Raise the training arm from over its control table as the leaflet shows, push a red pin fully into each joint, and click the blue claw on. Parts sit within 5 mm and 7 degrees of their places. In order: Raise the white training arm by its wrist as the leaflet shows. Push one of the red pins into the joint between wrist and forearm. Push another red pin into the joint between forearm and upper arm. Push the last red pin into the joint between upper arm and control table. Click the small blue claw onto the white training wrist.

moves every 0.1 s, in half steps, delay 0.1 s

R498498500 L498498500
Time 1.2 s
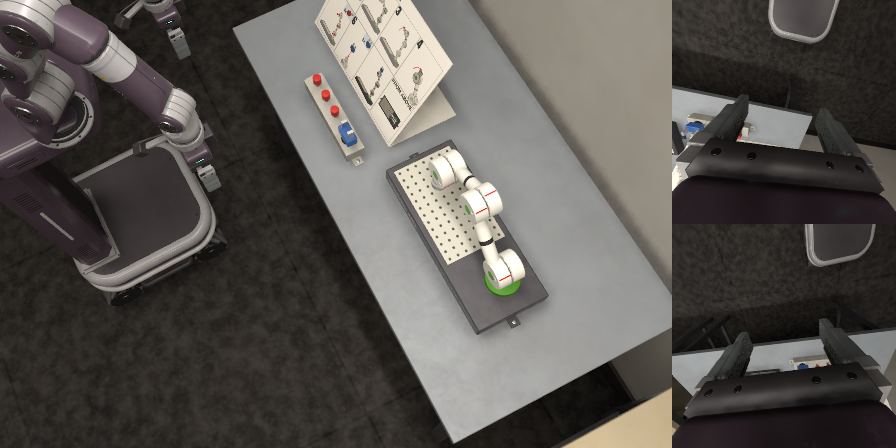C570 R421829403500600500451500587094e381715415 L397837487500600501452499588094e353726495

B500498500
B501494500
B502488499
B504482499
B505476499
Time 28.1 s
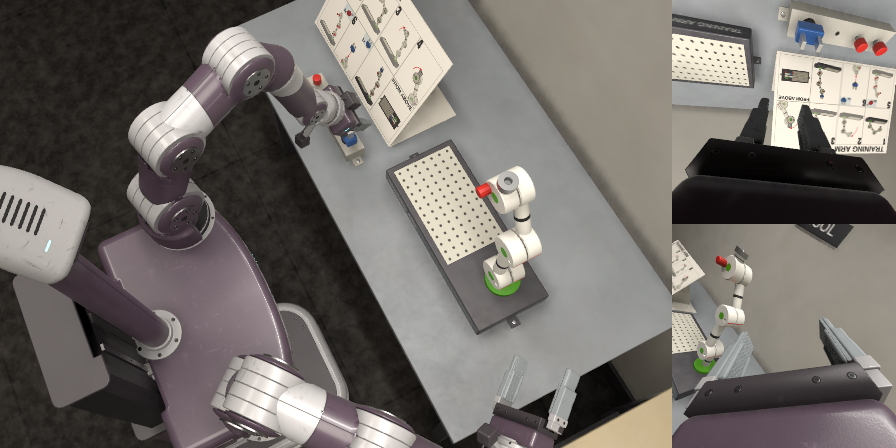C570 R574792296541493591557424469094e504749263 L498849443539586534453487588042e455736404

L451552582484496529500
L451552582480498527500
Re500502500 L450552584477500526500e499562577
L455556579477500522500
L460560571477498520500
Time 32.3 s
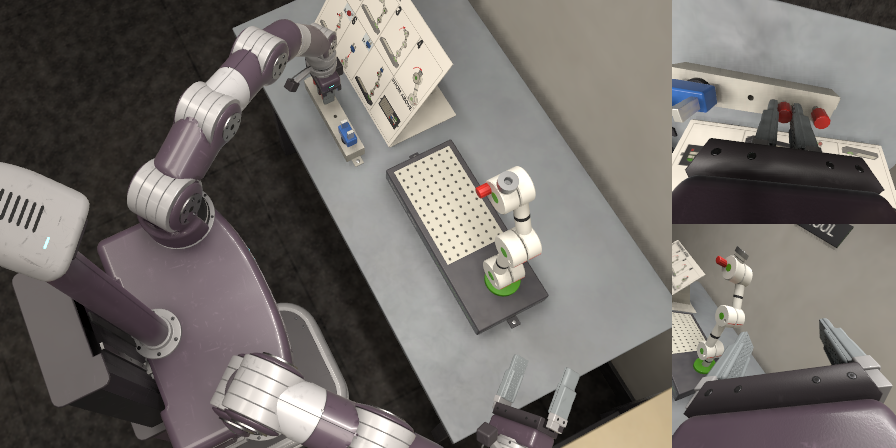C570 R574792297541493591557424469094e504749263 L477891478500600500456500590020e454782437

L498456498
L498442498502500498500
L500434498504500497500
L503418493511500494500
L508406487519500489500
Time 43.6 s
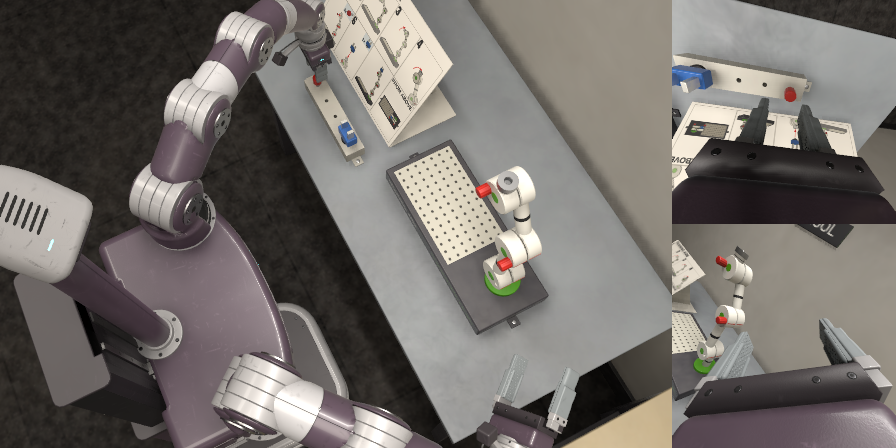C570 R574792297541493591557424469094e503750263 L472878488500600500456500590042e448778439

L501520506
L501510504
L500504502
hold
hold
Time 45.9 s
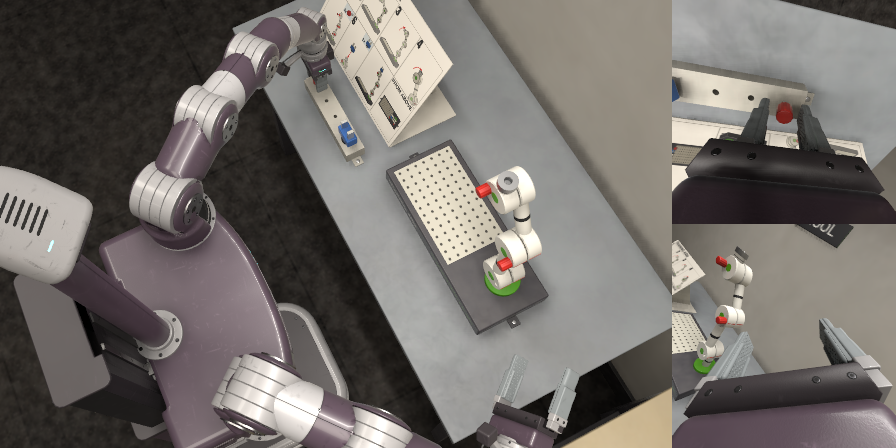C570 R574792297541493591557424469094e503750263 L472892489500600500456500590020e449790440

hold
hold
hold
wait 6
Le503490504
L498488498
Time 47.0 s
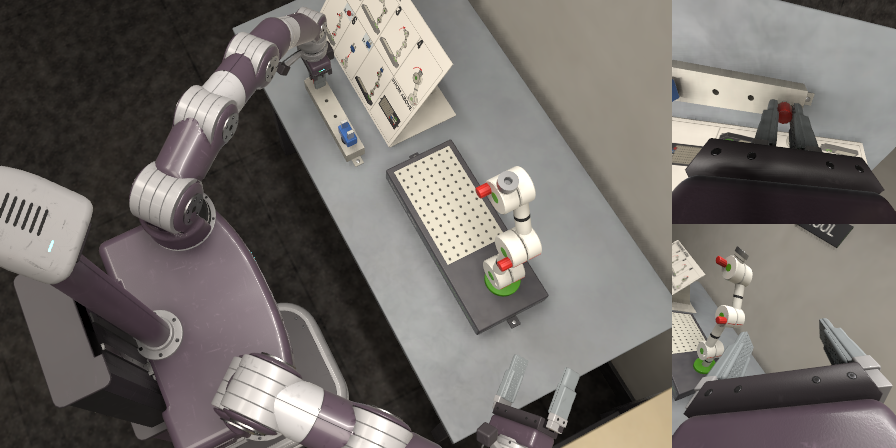C570 R574792297541493591557424469094e503750263 L472892489500600500456500590020e449791440

L498468498
L498450498
L498440498502500498500
L498426500506500497500
L498408502515500494500
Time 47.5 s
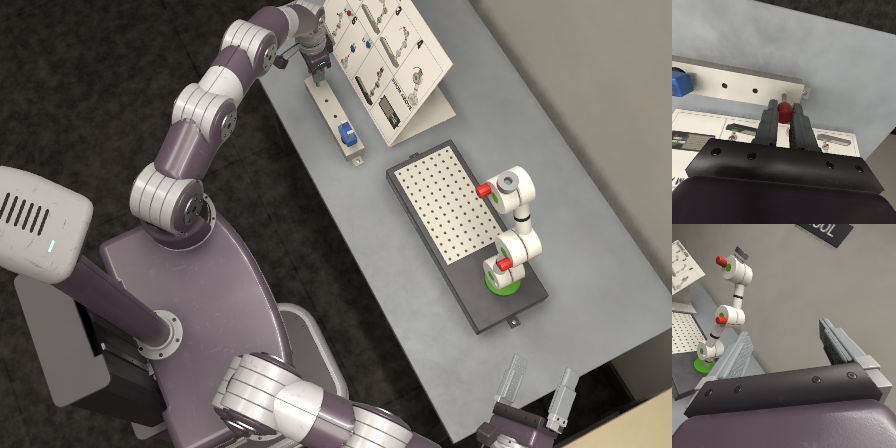C570 R574792297541493591557424469094e503750263 L472881489501600502456499590020e449775439

L505400493521500491500
L514404472523500489500
L527428448520500487500
L538462426520500485500
L546492412520500483500
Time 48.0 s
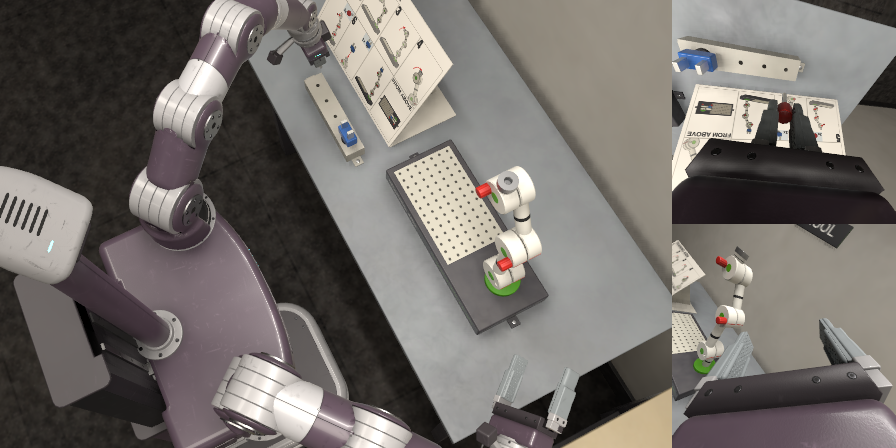C570 R574792296541493591557424469094e503750263 L477858482512597522455485588020e448749427

L549506410517500479500
L547510408515502478500
Re500502500 L547508406515502476500e533492461
L552508403512502474500
L552508403510504472500
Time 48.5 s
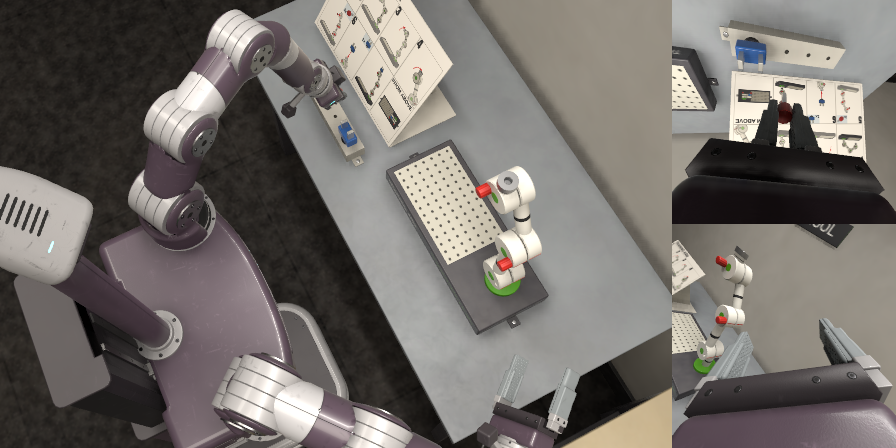C570 R574792296541493591557424469094e503750263 L490860457531588537452480586020e456744414

L552508403508506469500
L551508406505508467500
L551508404501508467500
L551508404499510466500
L550508402497510464500
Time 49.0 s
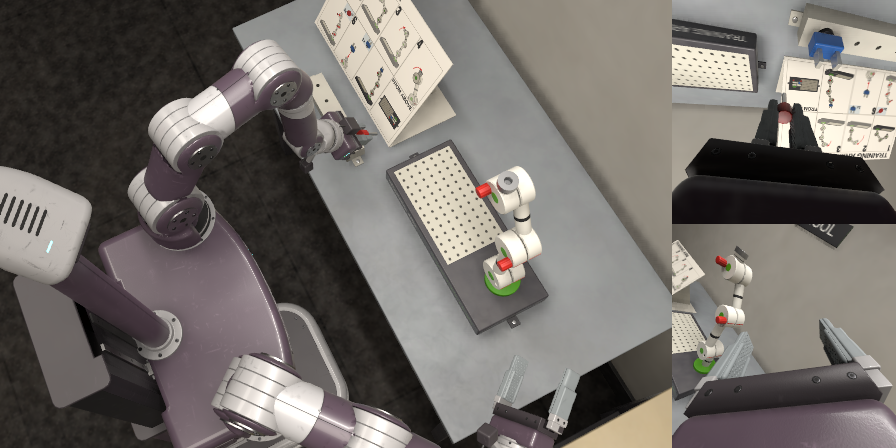C570 R574792296541493591557424469094e503751263 L505862430556573539452490587020e467752402

L550508402493510465500
L550508402493512467500
L550506402495512466500
L548506402495510468500
L548506400498508470500
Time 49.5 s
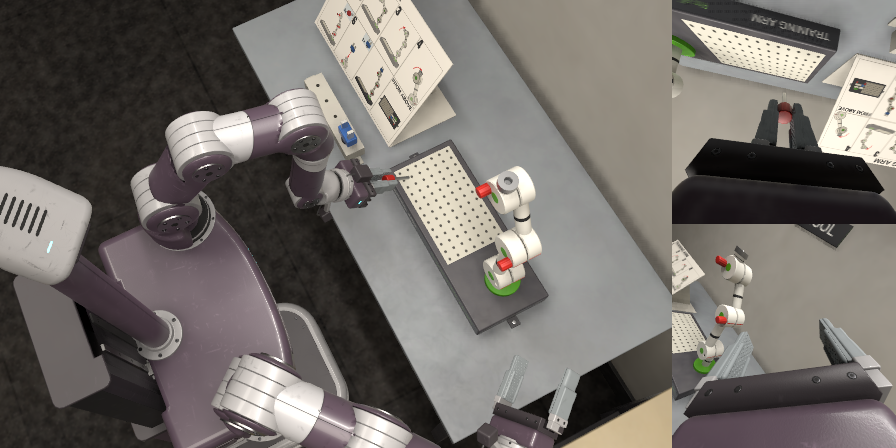C570 R574792296541493591557424469094e503750263 L519864403579553530460508591020e477765384

L548506402502506469500
L546506402504504471500
L545506404506502473500e519558396
L545504404510500474500
L545504406513496476500
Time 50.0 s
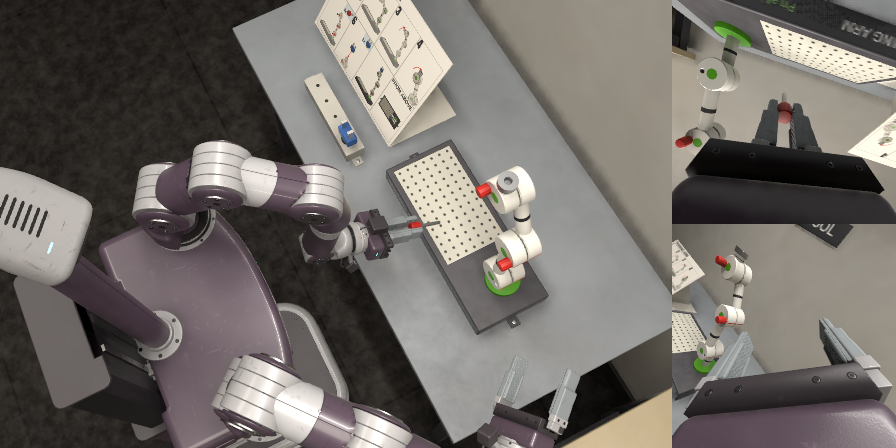C570 R574792296541493591557424469094e503751264 L532866377591530529466514593020e482781356

L543504407517492479500
L541504407521490481500
L541504407524486482500
L536504418520486487500
L533504437513492492500
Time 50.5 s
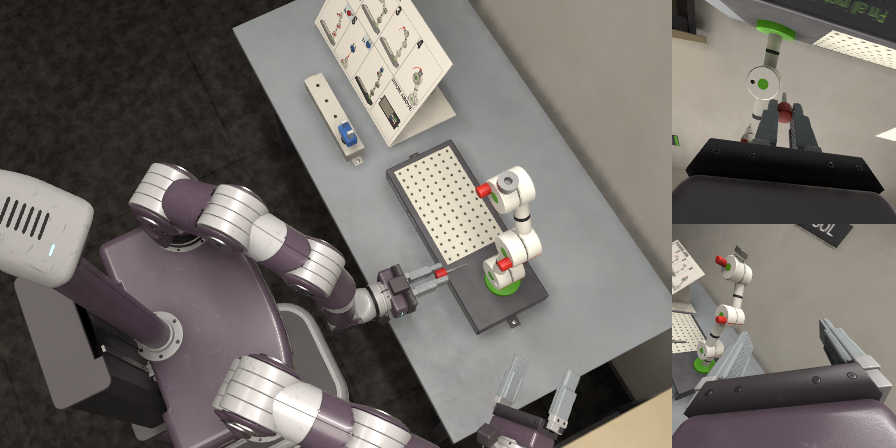C570 R574792296541493591557424469094e503751264 L545867352591505541459503591020e478798333

L530504455508496497500
L524502470
L517500481
L511500490
hold
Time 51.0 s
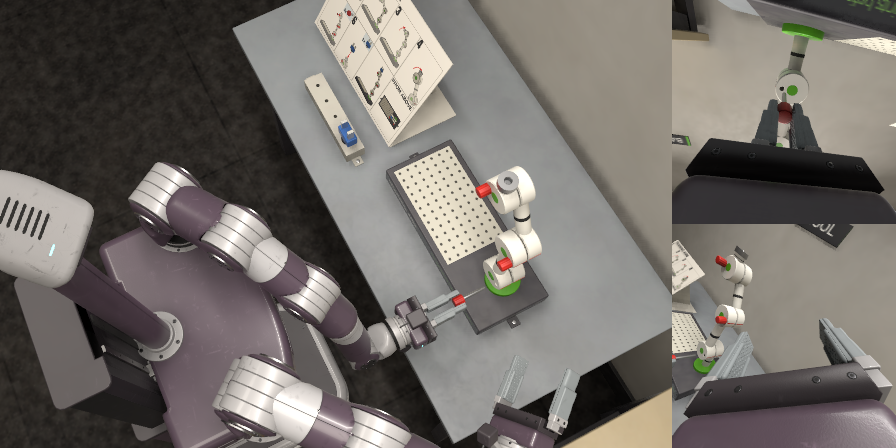C570 R574792296541493591557424469094e503751264 L552868342590500544456500590020e477804329

L500498500
hold
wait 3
L498496502
hold
L496498503
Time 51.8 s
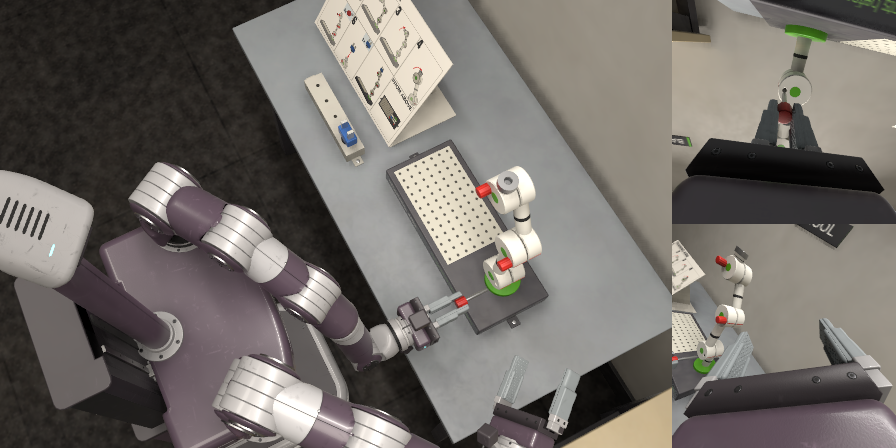C570 R574792296541493591557424469094e503751264 L553867342590500544456500590020e477804330

hold
hold
L509498507
L518500510
L516500510
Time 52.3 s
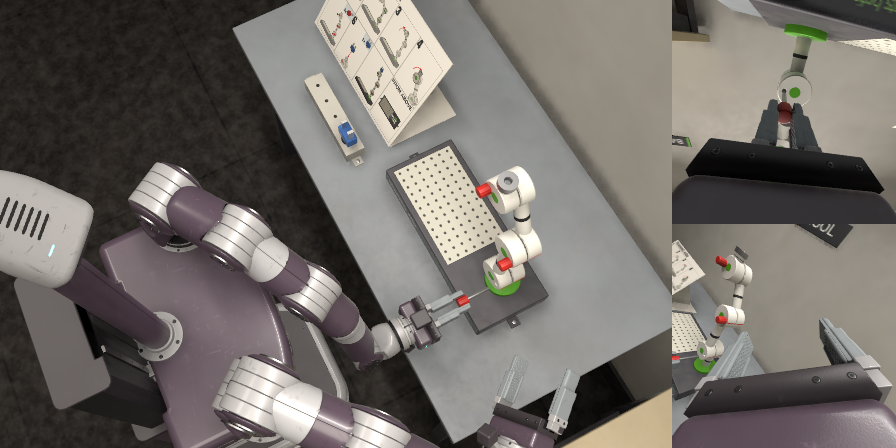C570 R574792296541493591557424469094e503751264 L555868343590500544456500590020e478804331

L511500508
L509498505
L509496505
L509496507
L509498509
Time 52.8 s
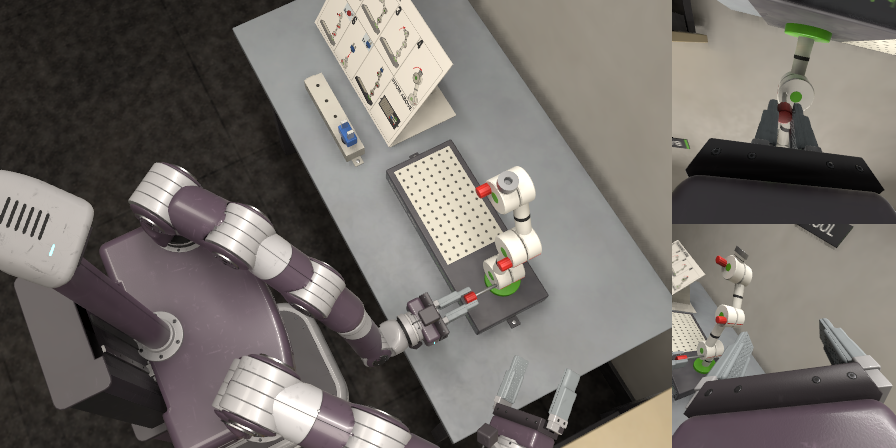C570 R574792296541493591557424469094e503751264 L558868345590500544456500590020e479805333

L507500505
hold
hold
hold
L507498505
L516498512
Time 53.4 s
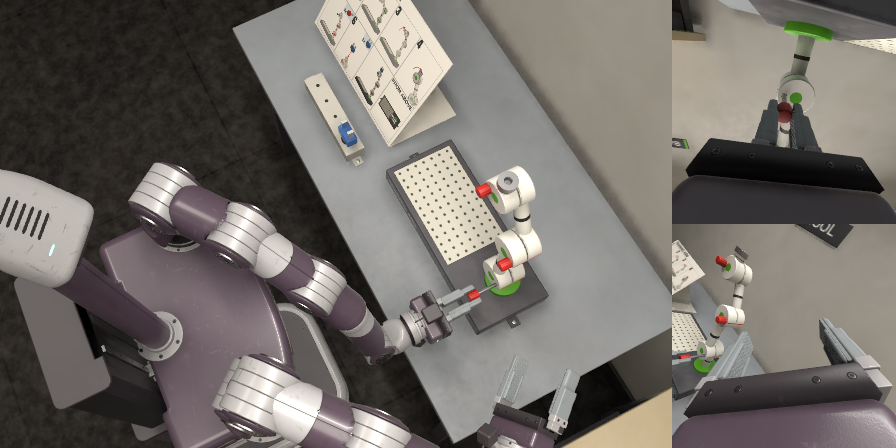C570 R574792296541493591557424469094e503751264 L559868345590500544456500590020e480806334

L524498515
L527498516
L526498514
L522498513
L518498512
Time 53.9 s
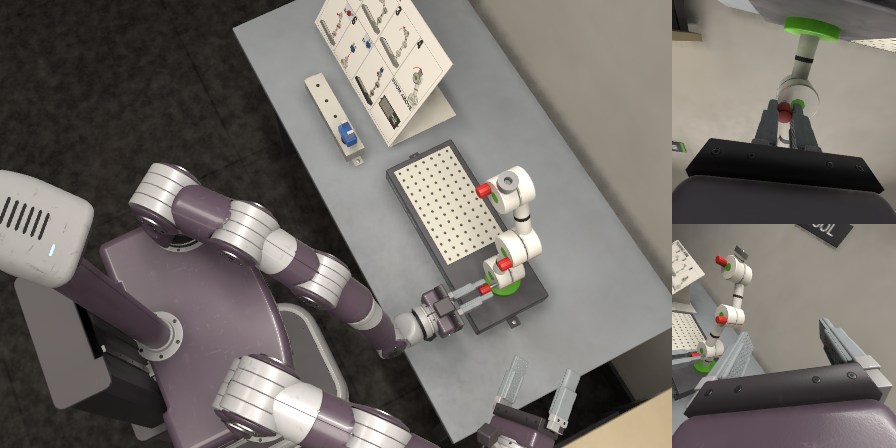C570 R574792296541493591557424469094e503751264 L567868349590500544456500590020e482808338

L513498508
L507498505
L505498503
hold
hold
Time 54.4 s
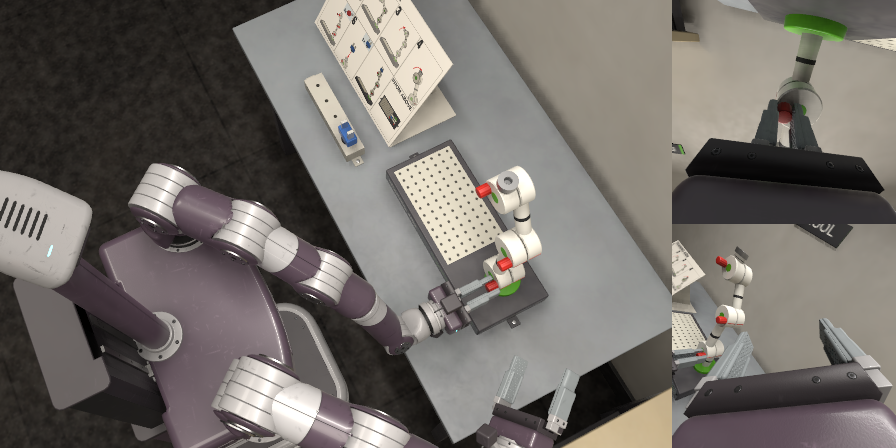C570 R574792296541493591557424469094e503751264 L569868350590500544456499590020e482810339

L502498502500500500515
L498498502500500500522
hold
hold
L496496499
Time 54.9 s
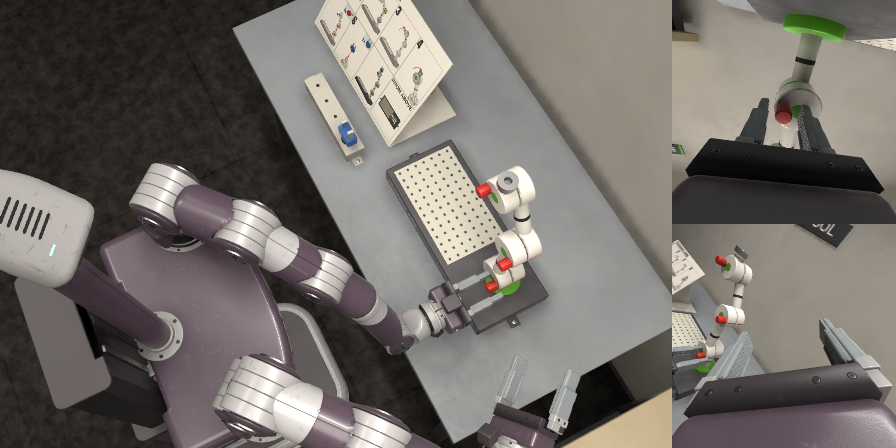C570 R575792296541493591557424469094e503751264 L569868351590500544456499590042e482809339

L493496497
L479496493
L462494489
L441490484
L423488487500500500511
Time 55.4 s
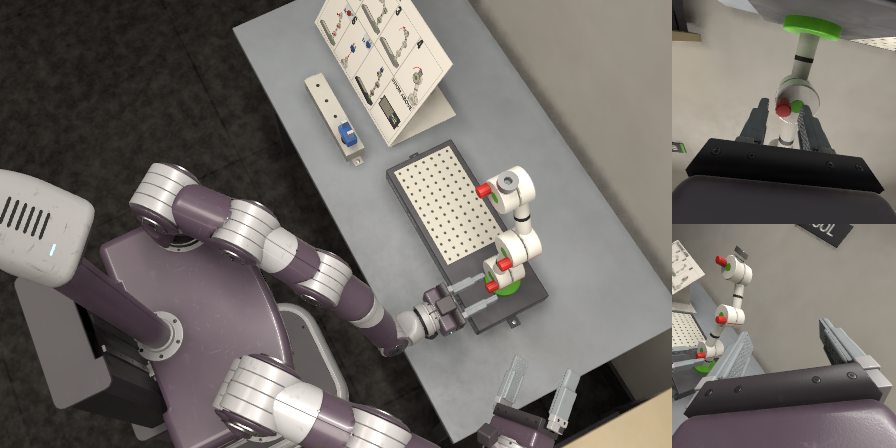C570 R574792296541493591557424469094e503751264 L563867348590500544456499590042e481805335

L413492513497498507500
L411500541494498513515
L419506567490498518500
L429508583490498518510
L436510590490498518500
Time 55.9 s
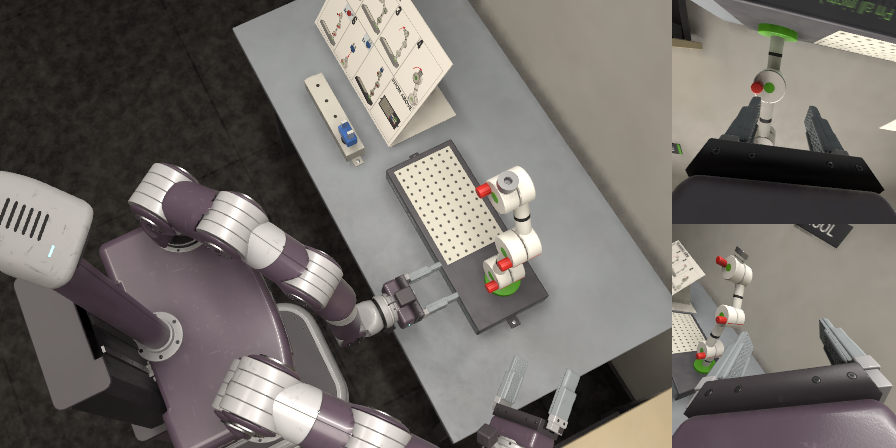C570 R574792296541493591557424469094e503751264 L541867357589513543457500590073e479790338

L436510590491498520510
L434510590491498520500
L434510589491498520510
L432512589491498520500
L432512591491498520500
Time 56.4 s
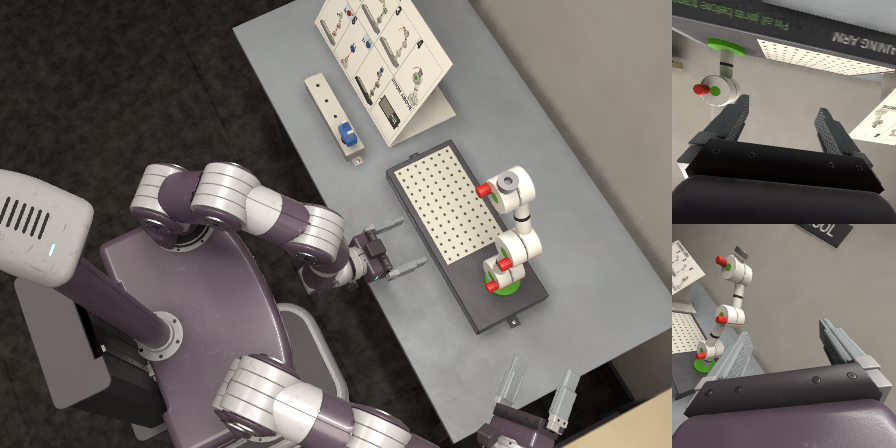C570 R574792296541493591557424469094e503751264 L526870378585531541456500590093e481783352

L434512590491498520500
L434510587491500520500
L432510587491500520500
L432510589492500517500
L434508589494500513500
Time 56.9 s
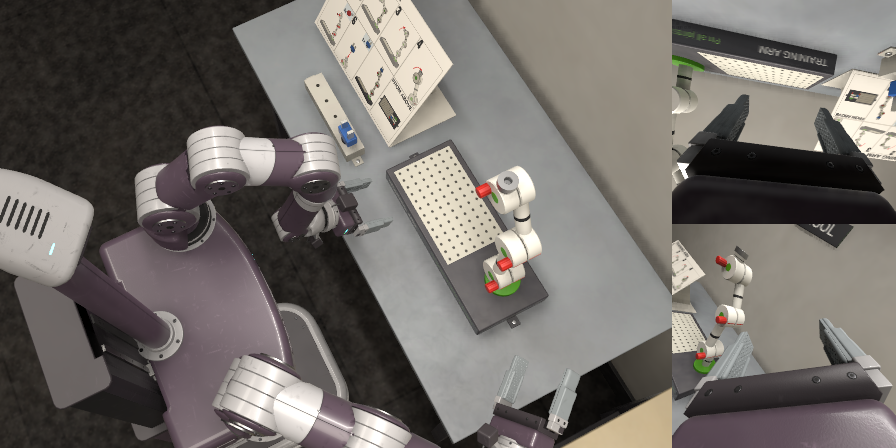C570 R574792296541493591557424469094e503751263 L506874404577552537456500590093e476776391

L434508589495498509500
L434508589
L436506588
L438508588
L442514587
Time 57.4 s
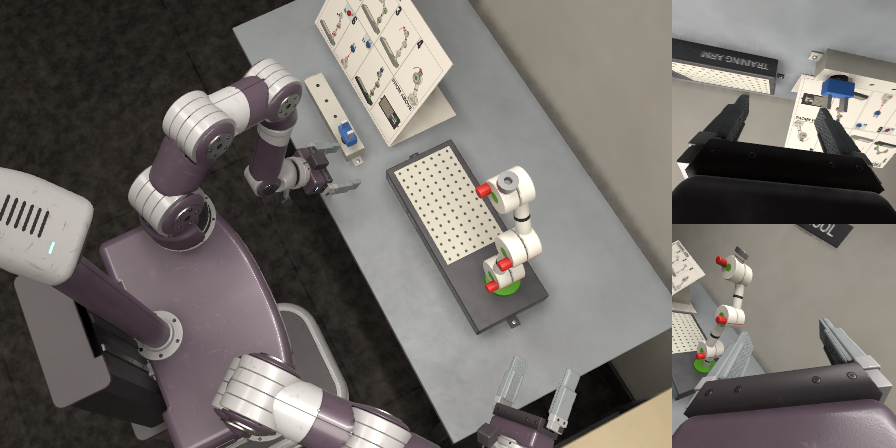C570 R574792296541493591557424469094e503751263 L490876426574557536456500590093e458776417

L456520575
L475522560
L488520540
L494516525
L496508515
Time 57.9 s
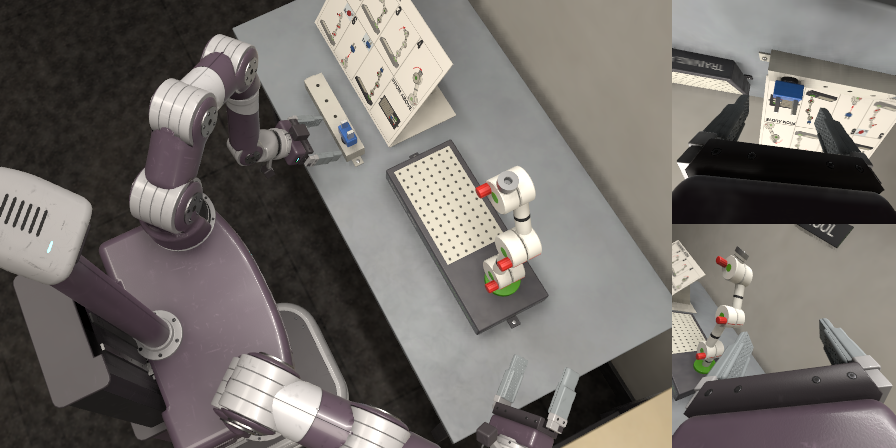C570 R574792297541493591557424469094e503751263 L481881444574557536456500590093e441780431

L499504506
hold
L498498500
hold
hold
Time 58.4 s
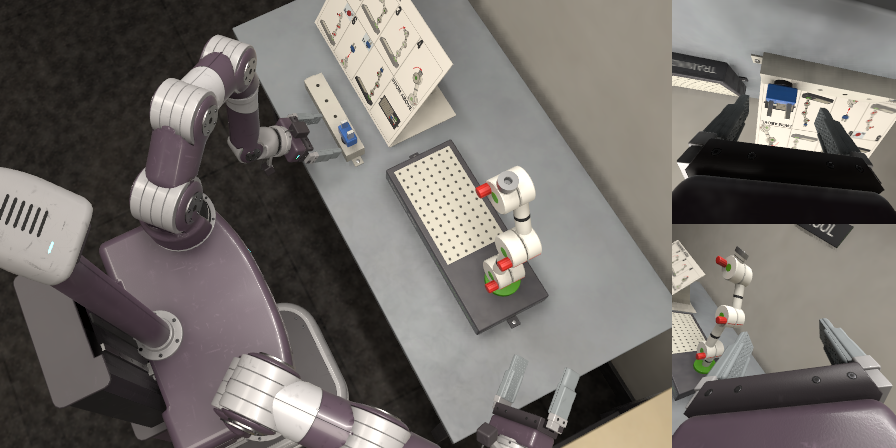C570 R574792296541493591557424469094e503751264 L480883446574557536456500590093e440781432

hold
hold
L500500498
hold
L500498498
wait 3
L517510508500500500494
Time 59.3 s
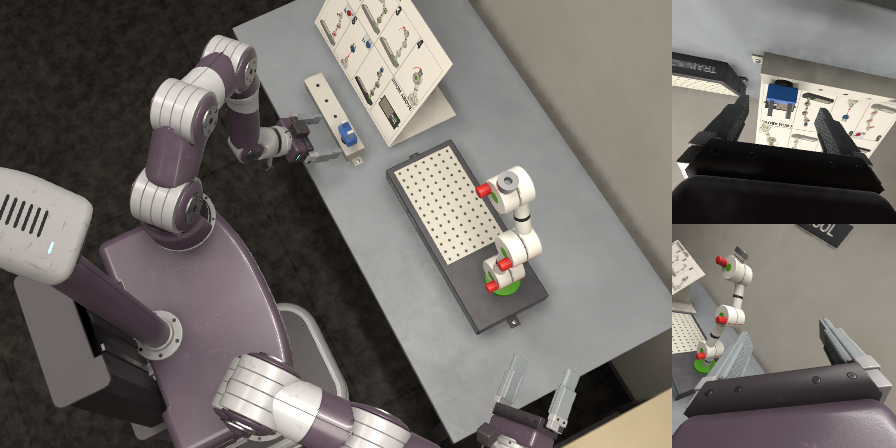C570 R574792296541493591557424469094e503751264 L481883446574557536456500590093e441781432

L539522517500500500485
L550528521
L550526521
L535518515
L517508508
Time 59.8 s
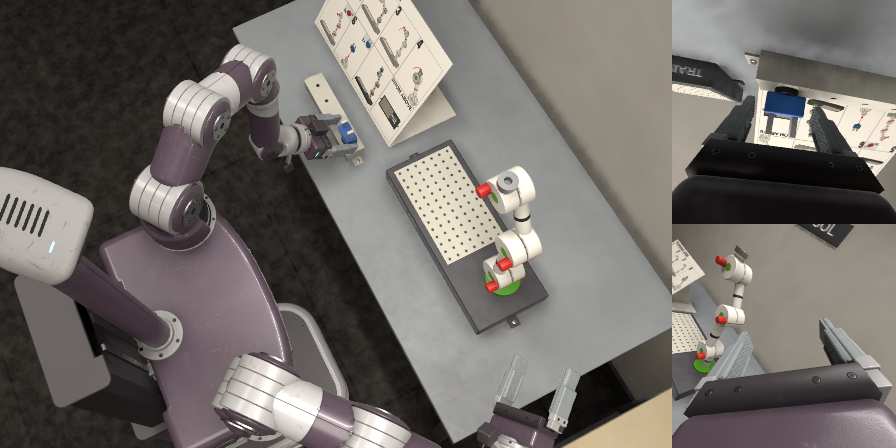C570 R574792297541493591557424469094e503751264 L492890451574557536456500590078e449787430

L507502503
L500500502500500500497
hold
hold
L498498498500500500460
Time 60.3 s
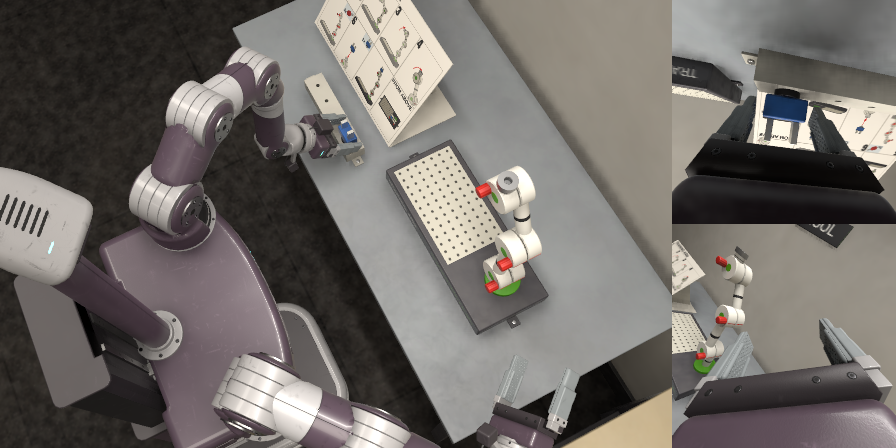C570 R574792296541493591557424469094e503751263 L493891452574557536456500590075e450788430

L498498498500500500460
L498498500500500500460
L500498500500500500490
L500498500500500500490
L498498500500500500490
hold
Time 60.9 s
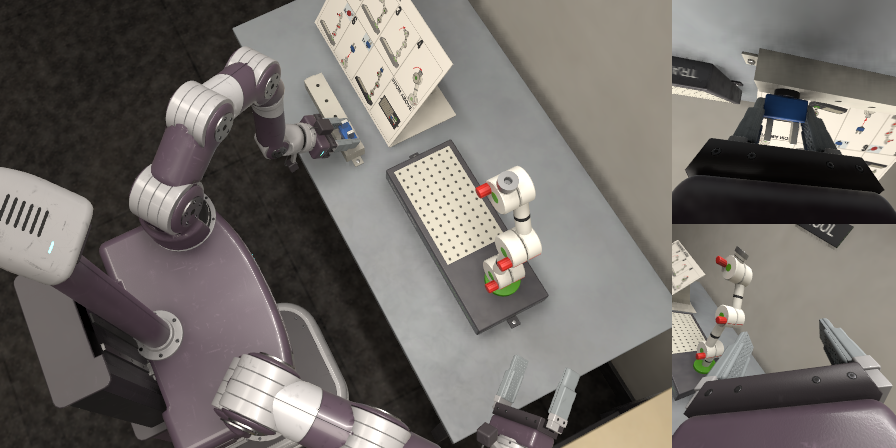C570 R574792296541493591557424469094e503751263 L493891452573558536456500590051e450788430

hold
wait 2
L500482498
L500464498
L503444495
L508430489
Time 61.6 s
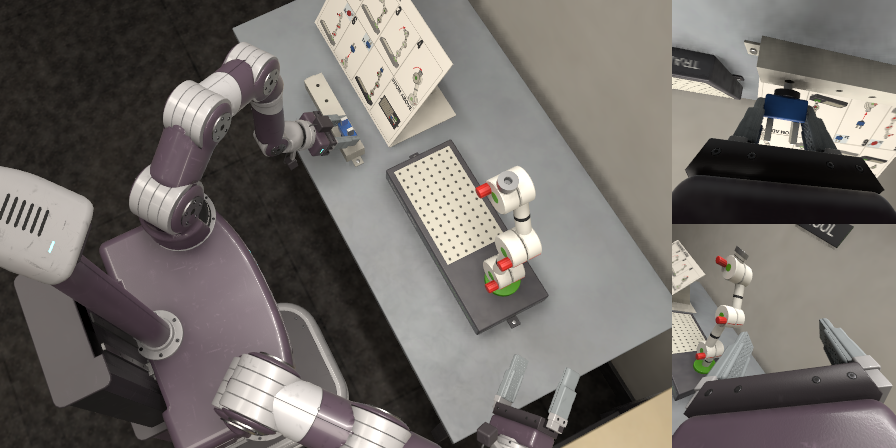C570 R574792297541493591557424469094e503751263 L494884451573558536456500590051e450781429

L523418474
L537414460
L543412451
Re500502500 L547414449e536420442
L549416448
